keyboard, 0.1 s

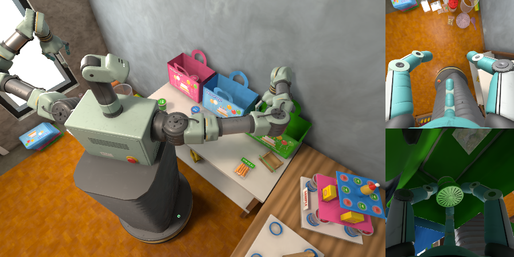R 388 869 700, -4 99 -11, -50 -11 -86, 48, tips 0 -32 146, 27 16 146, -28 16 146. L -668 659 889, -13 95 28, 45 -19 87, 71, tips 0 44 146, 38 -22 147, -38 -22 146. Base. Camera 1033, 0 82 57, 100 0 0

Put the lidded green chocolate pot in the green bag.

R> a1 f20 s2 x15
